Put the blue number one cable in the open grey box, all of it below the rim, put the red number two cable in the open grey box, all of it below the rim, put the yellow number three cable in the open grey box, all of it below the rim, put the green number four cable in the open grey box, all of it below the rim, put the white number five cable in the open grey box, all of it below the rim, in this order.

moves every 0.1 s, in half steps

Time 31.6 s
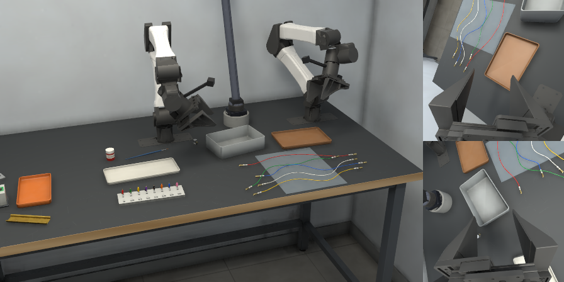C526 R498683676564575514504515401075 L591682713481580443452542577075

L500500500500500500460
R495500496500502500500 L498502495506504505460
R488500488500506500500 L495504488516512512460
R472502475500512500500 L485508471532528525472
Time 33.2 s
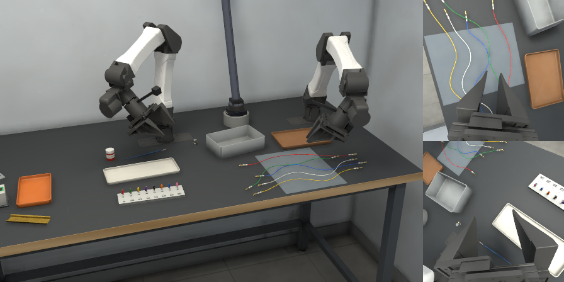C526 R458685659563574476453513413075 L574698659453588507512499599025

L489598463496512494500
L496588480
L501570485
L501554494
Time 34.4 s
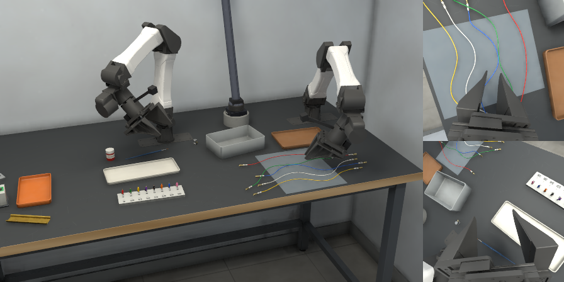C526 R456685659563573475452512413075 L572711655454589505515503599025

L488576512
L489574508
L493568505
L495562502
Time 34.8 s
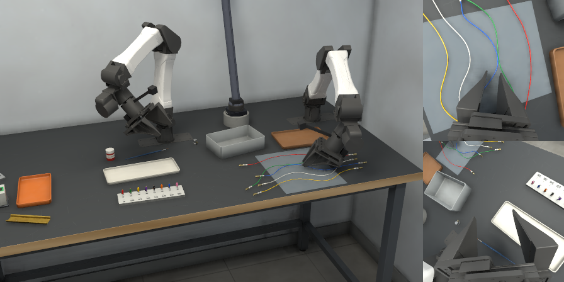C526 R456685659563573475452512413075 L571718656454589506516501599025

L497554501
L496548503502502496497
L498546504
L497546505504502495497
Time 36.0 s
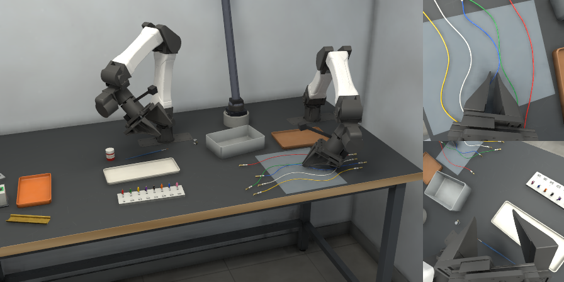C526 R456685659563573475452512413075 L571718655453588505516503599008

hold
L498546508505502494497
hold
hold
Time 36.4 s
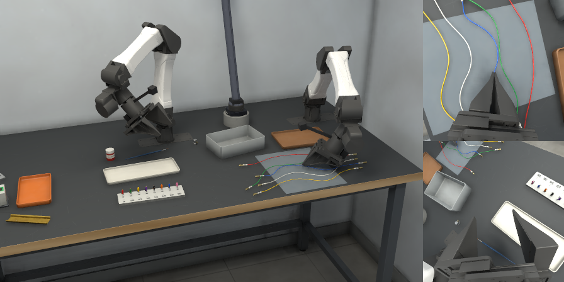C526 R456685659563573475452512413075 L571718655453588505516503599001

hold
hold
hold
hold
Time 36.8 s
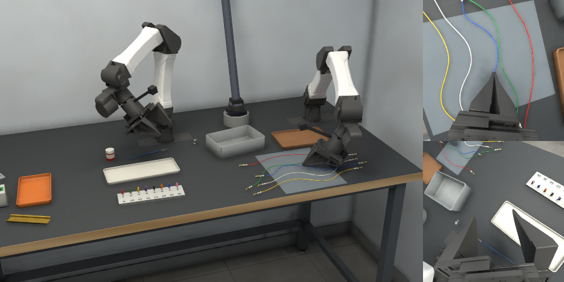C526 R456685659563573475452512413075 L571718655453588505516503599001

hold
hold
hold
hold
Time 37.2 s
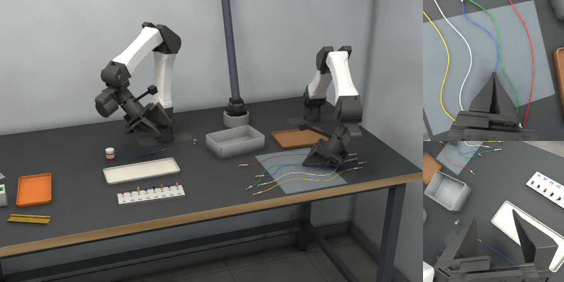C526 R456685659563573475452512413075 L571718655453588505516503599001

L499528506
L500508504
L502472501
L504430497500500491500
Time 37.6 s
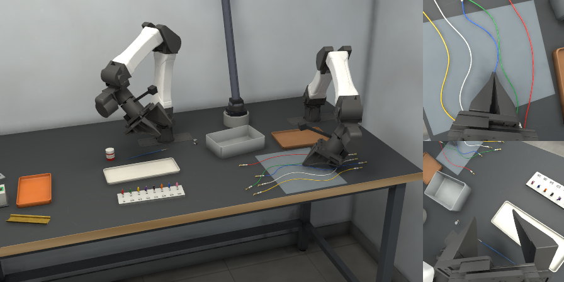C526 R456685659563573475452512413075 L571717656453588505516502599001

L503382495478492476500
L501342498450482460500
L500316504427470453500
L497306510410462452500
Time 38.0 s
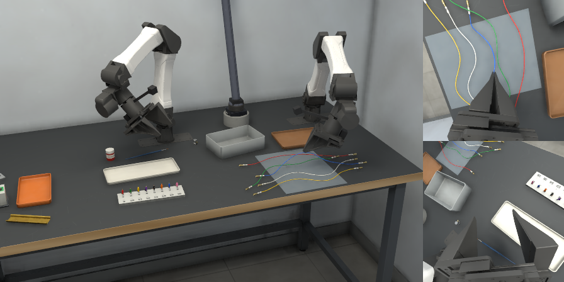C526 R456685659563573475452512413075 L571700657465593490513516598001

L500330500411460459500
L510370489422462468500
L517402479440472477500
L519416474453486482500
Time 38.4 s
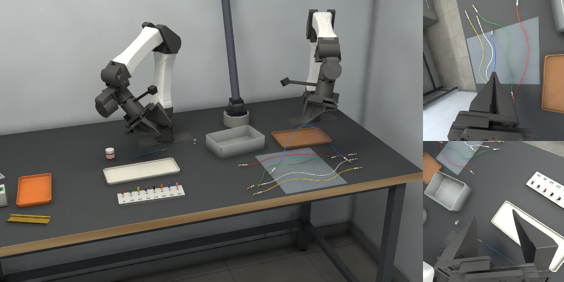C526 R456685659563573475452512413075 L570680659480587455506547588001

L516410477460498482500
L511400483463508484500
L504382491462518482500
L496356498458528477500
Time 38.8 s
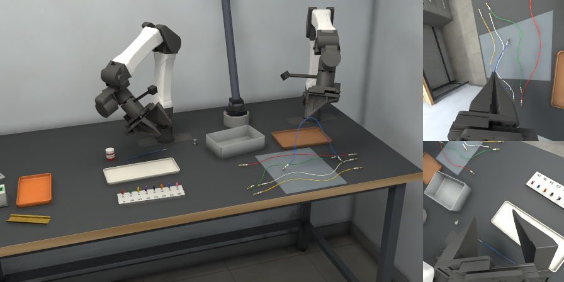C526 R456685659563573475452512413075 L571671656485581444510558581001

L476338522455546469500
L454334553456564458500
L418362589463582453500
L390404620473596447500
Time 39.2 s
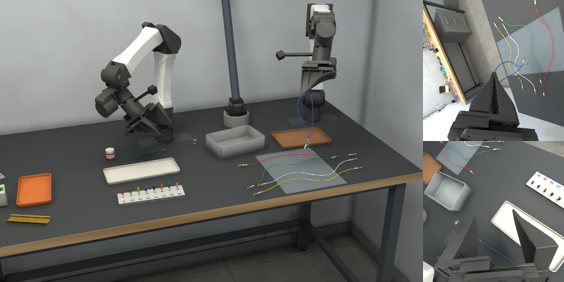C526 R456685659563573475452512413075 L565650659480571432535570562001

L372452642485606444500
L366492655493610441500
L371514655497612443500
L378520650496610445500
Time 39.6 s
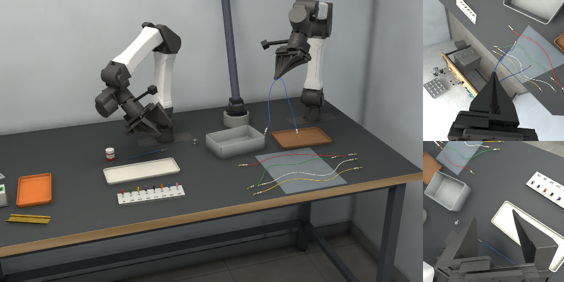C526 R456685659563573475452512413075 L545646678465572441572562533001

L389522635494602448500
L400524618493594454500
L419526598493582459500
L435524582493570463500
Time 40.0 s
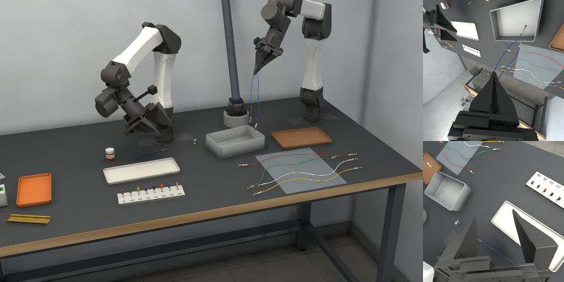C526 R456685659563573475452512413075 L529648694455578456587548497001

L451518563494556471500
L466512546494542477500
L481508529494528484500
L492506516
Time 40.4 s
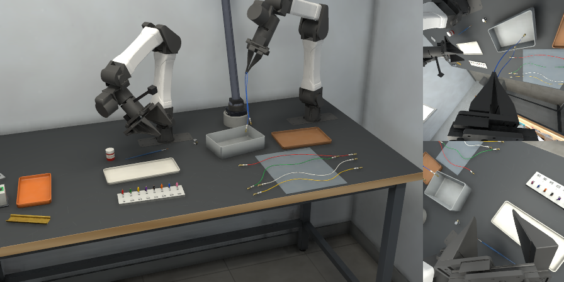C526 R456685659563573475452512413075 L523649701454581463589541478001

hold
hold
L500502500498504495500
hold
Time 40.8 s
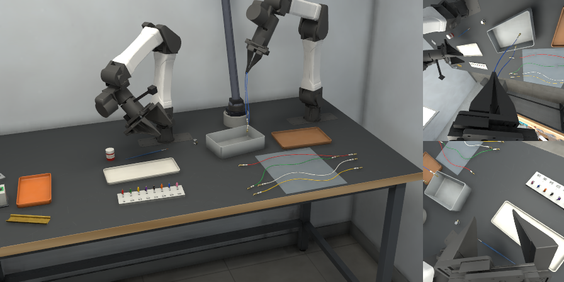C526 R456685659563573475452512413075 L524650701455581463589539477001

hold
hold
hold
hold
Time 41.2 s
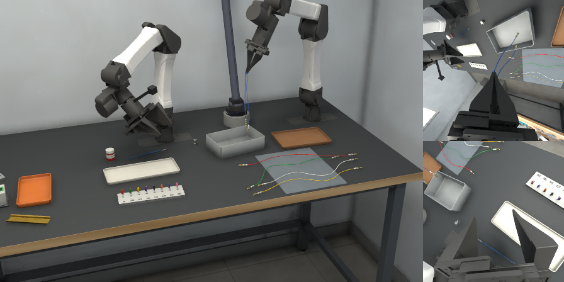C526 R456685659563573475452512413075 L524650701455581463589539476001

hold
hold
hold
hold
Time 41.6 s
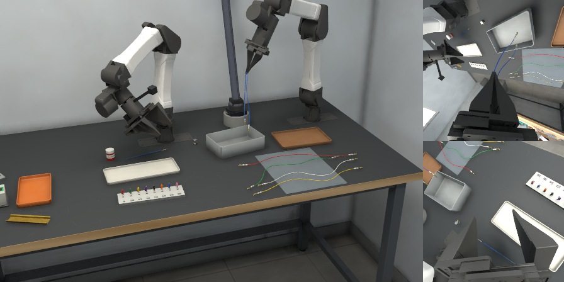C526 R456685659563573475452512413075 L524650701455581463589539476001

hold
hold
hold
hold
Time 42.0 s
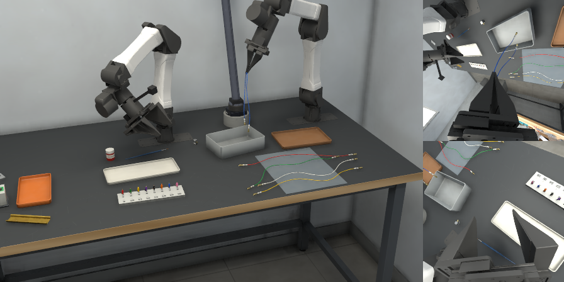C526 R456685659563573475452512413075 L524650701455581463589539476001

hold
hold
hold
L514530467485506495500
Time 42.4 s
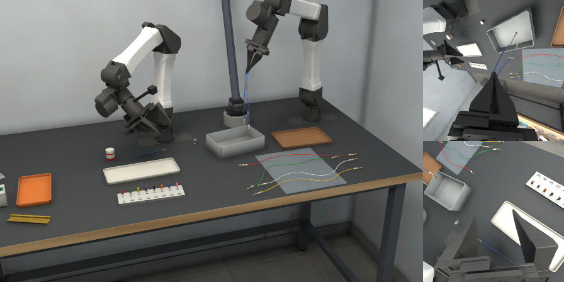C526 R456685659563573475452512413075 L524650701455581463589539476001

L524562436474508494500
L506600416487490498500
L471624405506470505500
L415606401521448521500
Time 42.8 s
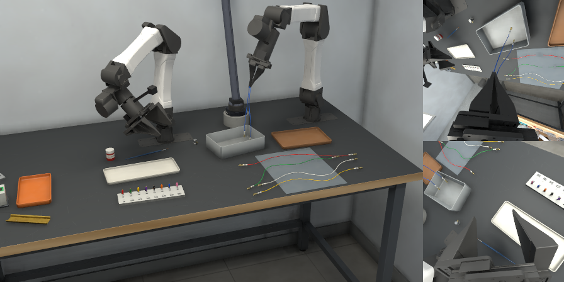C526 R456685659563573475452512413075 L526663695460583462591534479001

L360584398532432534500
L329582394538426541500
L317570388536424544500
L308544377523428558500
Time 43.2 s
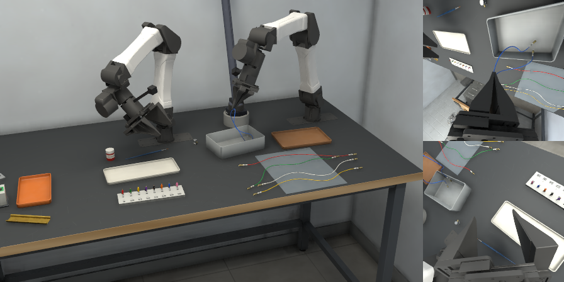C526 R456685659563573475452512413075 L509676682461585464589545510001

L310526374512434566500
L330532383504448560500
L358542404498470541500
L403544448485512508500
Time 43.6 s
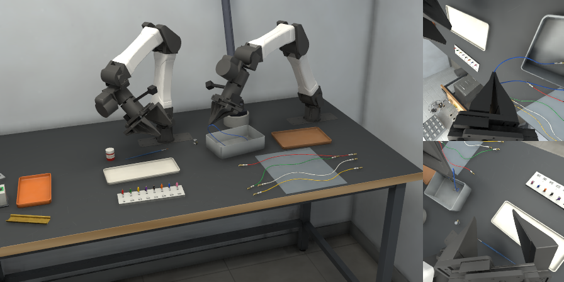C526 R456685659563573475452512413075 L489683668453578458574560530001

L451542496470556474500
L494532539457596448500
L529524568447626427500
L547522581444642415500
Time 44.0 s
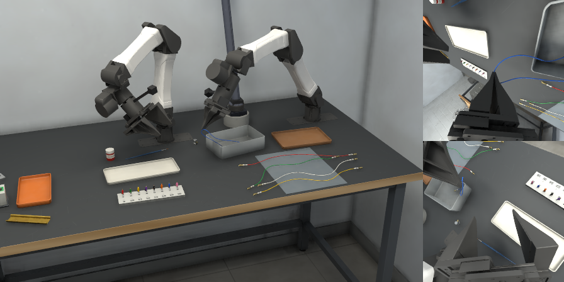C526 R456685659563573475452512413075 L485686671452578460586551497001

L553526582444648410500
L551522578445650413500
L545518571445652417500
L535514564439652425500
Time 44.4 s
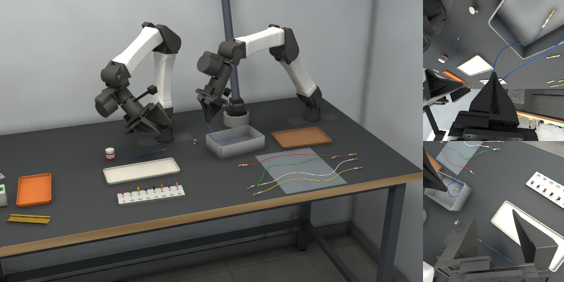C526 R456685659563573475452512413075 L489686681457584468577516438001

L526508557433652436500
L521500557428652447500
L524494561424652454500
L533484556418652462500
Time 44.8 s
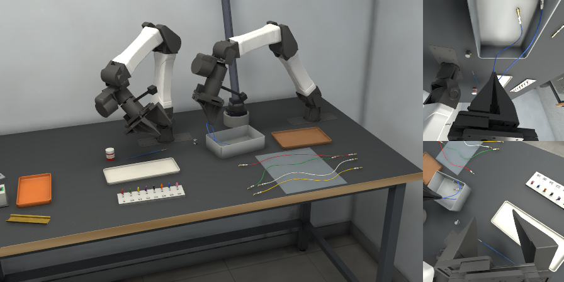C526 R456685659563573475452512413075 L493692692461589474526484405001

L540480546417654470500
L568512542432660467500
L600554542452666457500
L623592540474666449500
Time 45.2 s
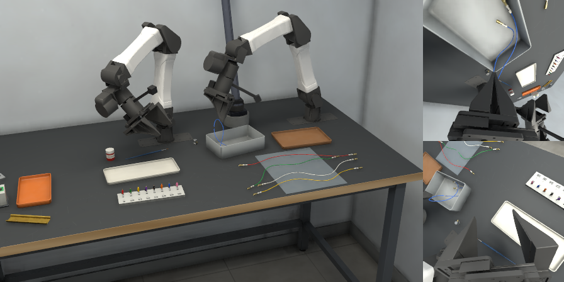C526 R456685659563573475452512413075 L504694700460589477463461416001

L635616542498662445500
L634622532522630451500
L625614521537592460500
L596586509536558473500
